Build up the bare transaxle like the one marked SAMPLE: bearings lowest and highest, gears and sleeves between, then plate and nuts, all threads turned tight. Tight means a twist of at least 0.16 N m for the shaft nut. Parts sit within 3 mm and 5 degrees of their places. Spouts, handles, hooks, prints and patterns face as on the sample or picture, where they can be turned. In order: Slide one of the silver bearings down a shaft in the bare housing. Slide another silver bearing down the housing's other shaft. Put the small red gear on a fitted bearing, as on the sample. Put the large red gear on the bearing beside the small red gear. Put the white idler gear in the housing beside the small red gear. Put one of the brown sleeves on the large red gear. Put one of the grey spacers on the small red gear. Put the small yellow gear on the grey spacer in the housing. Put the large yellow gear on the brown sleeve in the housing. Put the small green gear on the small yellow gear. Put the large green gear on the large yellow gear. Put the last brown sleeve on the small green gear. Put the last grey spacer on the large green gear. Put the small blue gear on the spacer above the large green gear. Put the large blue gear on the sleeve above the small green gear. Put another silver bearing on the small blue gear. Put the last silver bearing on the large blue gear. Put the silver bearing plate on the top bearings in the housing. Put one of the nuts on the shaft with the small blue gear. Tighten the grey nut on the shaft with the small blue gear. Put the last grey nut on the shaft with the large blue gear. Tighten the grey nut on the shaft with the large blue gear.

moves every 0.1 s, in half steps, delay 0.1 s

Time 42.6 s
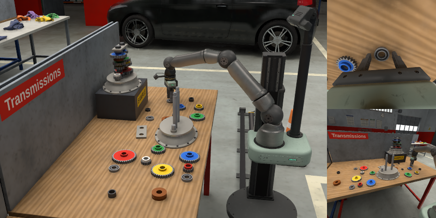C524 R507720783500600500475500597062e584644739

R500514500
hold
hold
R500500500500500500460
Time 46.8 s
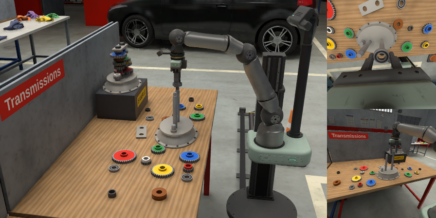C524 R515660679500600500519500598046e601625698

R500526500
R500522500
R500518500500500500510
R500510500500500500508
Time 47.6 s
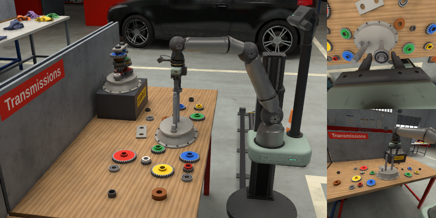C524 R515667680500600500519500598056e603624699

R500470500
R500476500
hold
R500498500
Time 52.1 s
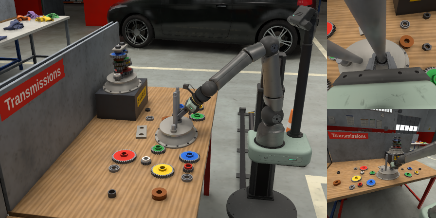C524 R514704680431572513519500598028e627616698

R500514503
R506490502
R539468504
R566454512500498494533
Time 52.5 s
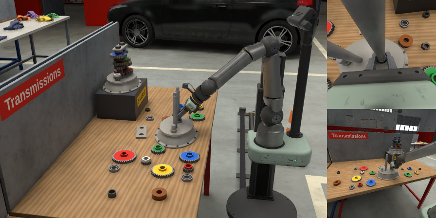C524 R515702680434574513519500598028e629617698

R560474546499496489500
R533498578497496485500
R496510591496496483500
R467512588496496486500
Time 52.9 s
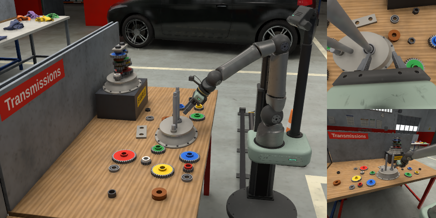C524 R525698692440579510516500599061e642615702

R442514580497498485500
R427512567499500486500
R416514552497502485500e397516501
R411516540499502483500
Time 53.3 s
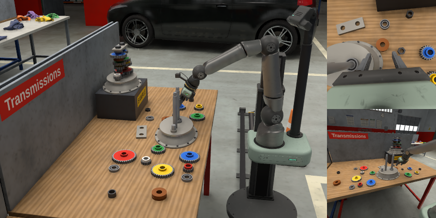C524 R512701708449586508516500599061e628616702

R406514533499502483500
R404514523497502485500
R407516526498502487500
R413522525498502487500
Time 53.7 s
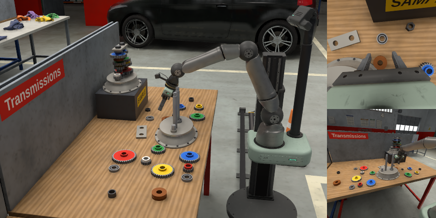C524 R491704715461592507517500599061e603623703

R435532518499502492500
R460540510500502497500
R482526506
R495510503500500500500
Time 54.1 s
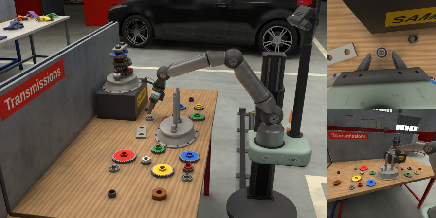C524 R478711718466594507518500598061e586634705

R500500500
hold
hold
hold
R496514499
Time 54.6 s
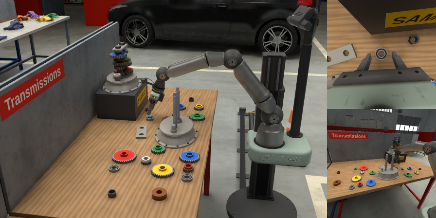C524 R478711719466594507518500598061e585634705

R490530499
R489538501
R492534501
R494528500
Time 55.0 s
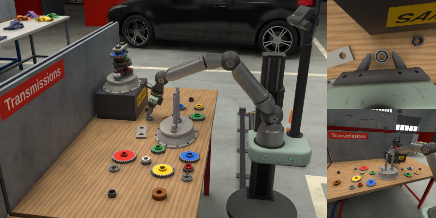C524 R476718719466594507518500598061e582636705

R497522500
R500512500
hold
hold
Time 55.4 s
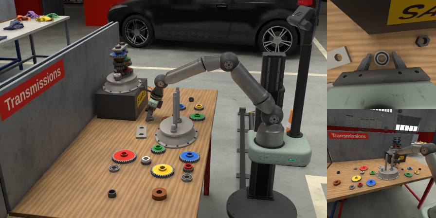C524 R476722719467594507518500598061e580638705

R500500500500500500460
R500500500500500500460
R500500500500500500460
R500500500500500500490
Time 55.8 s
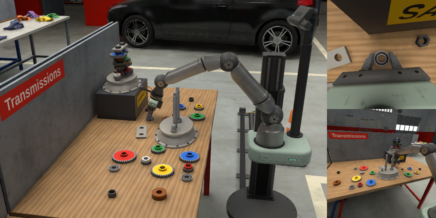C524 R476722719466594507518500598045e580638705

R500496500500500500490
R501476498500500500490
R504452495
R511430484
R519420472
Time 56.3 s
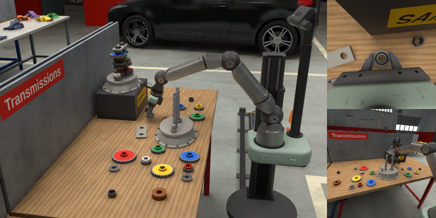C524 R476714718466594507518500598045e582636704

R529416459e542470491
R534422451
R536424446
R535426443
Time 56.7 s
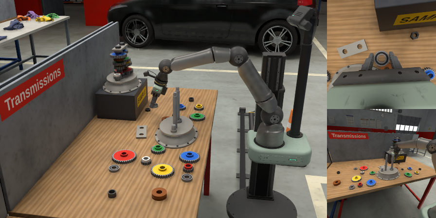C524 R483696708466594507518500598045e591630702

R534428445
R533428444
R532426441
R531426439
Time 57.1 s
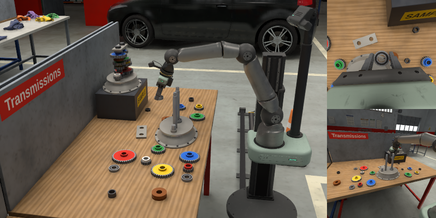C524 R490680696466594507518500598045e600625698

R528428440
R529432438
R533436434
R537442429
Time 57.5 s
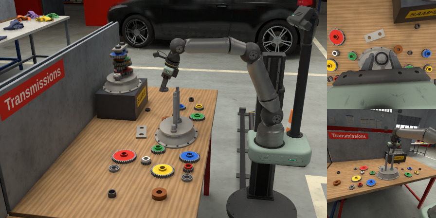C524 R497664682466594507518500598045e605623694

R542454426
R545470426
R539492439
R529510457
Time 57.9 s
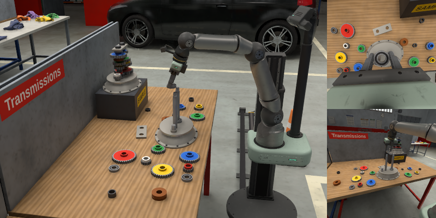C524 R507655666466594507518500598045e609622691

R515512479
R505504494
hold
hold
hold
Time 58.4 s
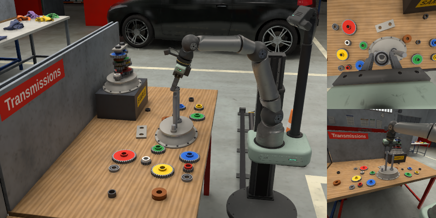C524 R510657661466594507518500598045e612621690

R500514500
R500528500
R500532500
R500528500
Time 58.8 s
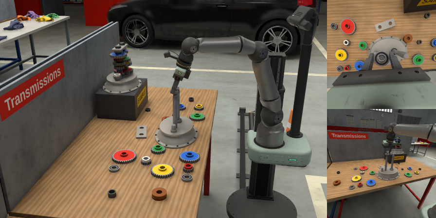C524 R510661661466594507518500598045e612621690

R500524500
R500520500500500500510
R500512500500500500509
hold
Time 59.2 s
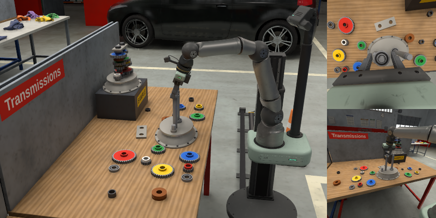C524 R510666661466594507518500598055e613621690

hold
R500496500
R501484498500500497500
R501474498498500493500
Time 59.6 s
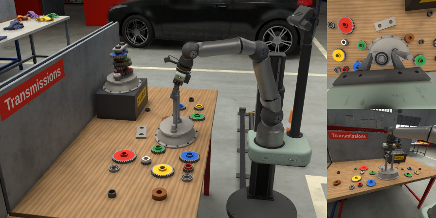C524 R510666661467594507518500598054e613621690

R503482500496500483500
R506494500494500474500
R506500500495500469500
R506500500495500469500
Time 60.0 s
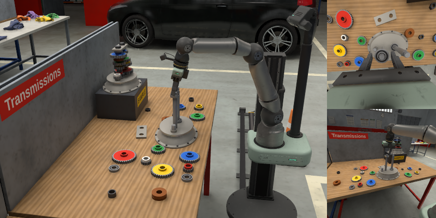C524 R511662661481598503518500598054e607623689

R507500498495500472500
R506500500497500479500
R503500500498500490500
hold
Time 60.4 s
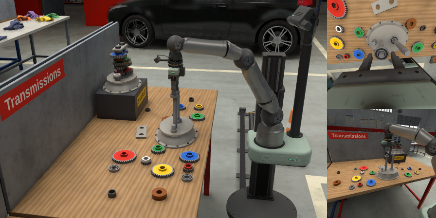C524 R512662661499600501518500598054e596629687

hold
R500500500500500500474
R500500500
hold
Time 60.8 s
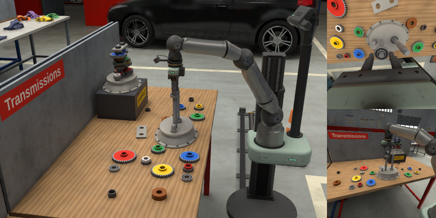C524 R512662661499600500518500598031e595629687

hold
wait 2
R500512500
R500524500
R500528500
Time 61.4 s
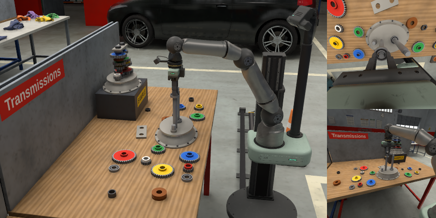C524 R512664661499600500518500598028e596629687

R500532500e501498508
R500544500e501498508
R498554499
R498556499
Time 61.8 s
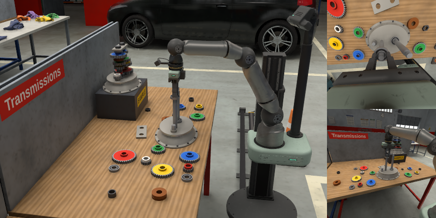C524 R512667661498600500518501598028e597628688

R498556499
R498554499
R497550500502500501500
R497540500504500511500
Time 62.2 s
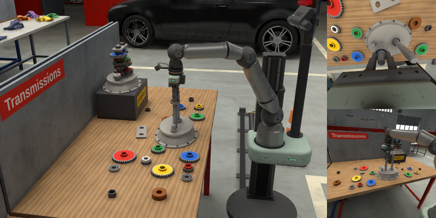C524 R512674661498600500518500598028e598627689

R497510500505500525500
R497500500507500532500
R497500500508500536500
R497500500507500538500
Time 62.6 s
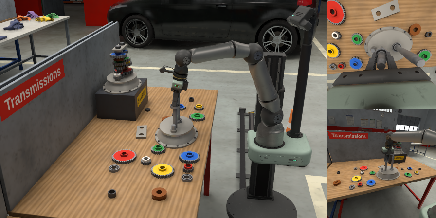C524 R511677661479598504518500598028e607623690

R497500500507500538500
R497502500507500538500
R497502500507500538500
R496502502507500538500
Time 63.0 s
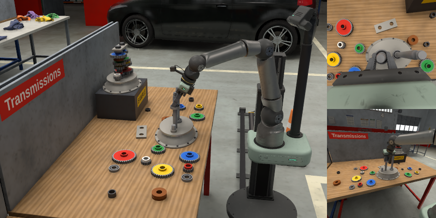C524 R511678661451587509518500598028e620619692

R497508500507500535500
R500540500505500522500
R500576500
R499594502
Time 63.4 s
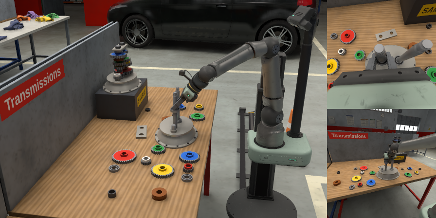C524 R510683661434574512518500598028e627617694

R500590500500500500500
R500568500
R500546500
R500534500
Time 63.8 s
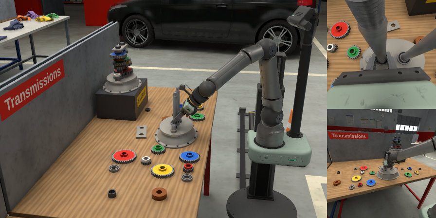C524 R510700661434574512518500598028e623618691

R502536501
R500546503
R500552503
R500548503
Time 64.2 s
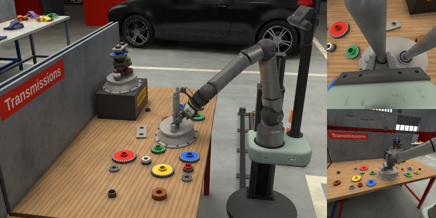C524 R510702661432572512518501598028e622618690

R502542501
R502538501501502493500
hold
hold
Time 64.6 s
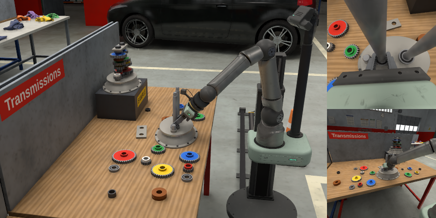C524 R510704661431572512518500598028e621619690

R502514501
R506490500
R534468487
R560454470500498497520
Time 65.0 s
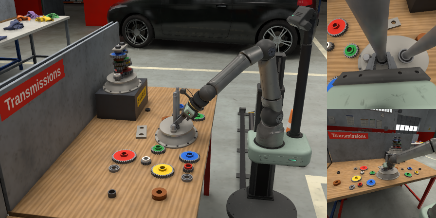C524 R512702661433574513518500598028e622619690

R555470442498492499500
R536492415498488499500
R519506401501488498500
R512508397501486498500
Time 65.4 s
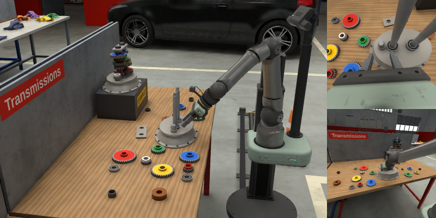C524 R522697646433574508512500599048e628617692

R508506396500484500500
R508504399499486502500e469512466
R506508397500486500500
R505510399500484500500
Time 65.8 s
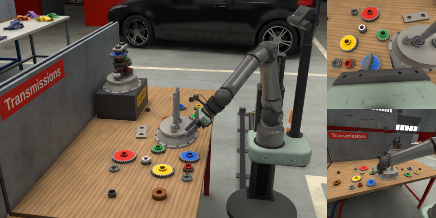C524 R524698623433574501501500600048e622619684

R508510396500484500500
R508506399499486502500
R506510397499486502500
R504516406500486500500
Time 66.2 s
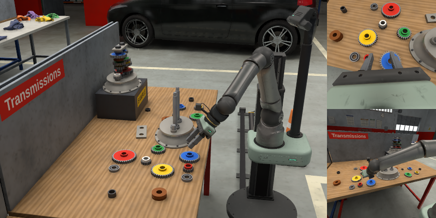C524 R526700600433574494490500599048e615624674

R498530435498490499500
R493538465
R495526485
R498510496
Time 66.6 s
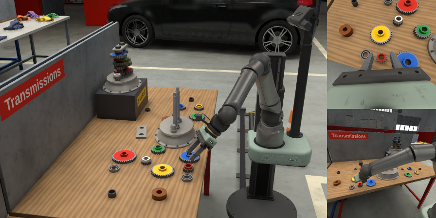C524 R525707587434575490484500599048e610629664

R499502502
hold
hold
hold
R494514500
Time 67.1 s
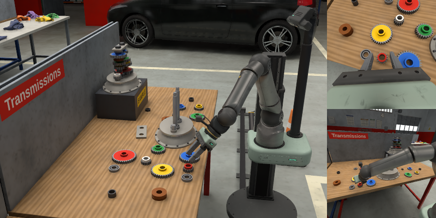C524 R525707587434574489484500599048e610630664

R491530498e485510493
R490538497
R491534498
R497528497
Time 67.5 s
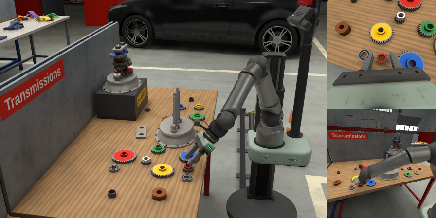C524 R523713587434574489484500599048e607631662

R498520499
R500510500
hold
R500502500
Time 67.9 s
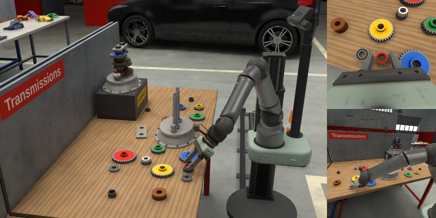C524 R523717587434574489484500599048e607633660

R500502500500498500460
R500500500500498500460
R500498500500500500461
hold
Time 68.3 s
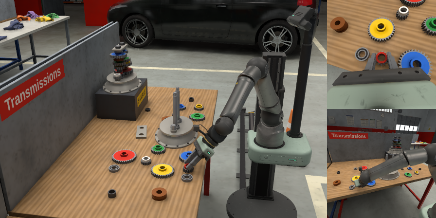C524 R523717587434574489483500599032e607633660

R500496500
R500476503
R499450507500502500500
R496428526500504500500
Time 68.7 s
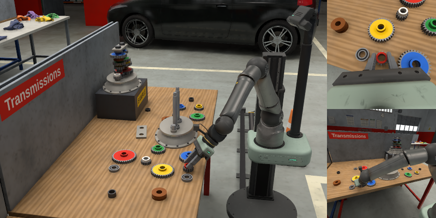C524 R523715587434574489484500599032e607632661

R492418546500506500500
R489418565500508500500
R487428573500510500500
R486432578502512501500
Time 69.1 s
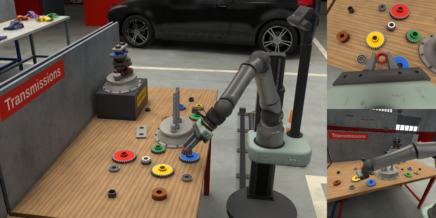C524 R521699596434574492488500599032e611626670

R486430578502512501500
R487430576500510500500
R487428576500510500500
R487426573500510500500
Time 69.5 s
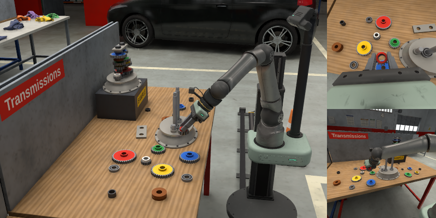C524 R518683613433574498496500600032e618621680

R487426573500512500500
R489428575500512500500
R489428575502510501500
R485432579502510501500
